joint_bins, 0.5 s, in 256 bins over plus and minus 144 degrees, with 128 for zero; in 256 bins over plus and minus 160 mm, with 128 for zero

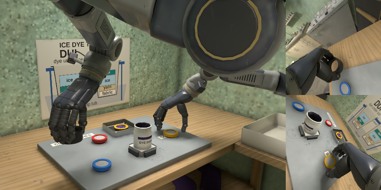R joints 55 52 -84 94 54 -60 -4, 516 -148 49, 0 0 -100, 79 62 0, 68, tips 15 6 124, 21 89 126, 4 88 125, -12 88 121, -27 85 110. L joints 20 106 -123 79 98 -96 155, 494 232 132, 0 0 -100, 24 -97 0, 52, tips 15 -14 125, 20 -81 125, 4 -80 126, -12 -74 122, -28 -76 109. Torso joints 615. Base. Camera -96 501 398, 74 -62 -26, -64 -77 2

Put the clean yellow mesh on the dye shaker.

128 127 127 127 127 130 128 114 128 129 128 128 120 128 128 123 128 128 120 128 128 124 128 128 128 128 128 128 128 128 97 128 128 128 128 128 128 128 128 128 128 128 128 128 128 128 129 128 128 128
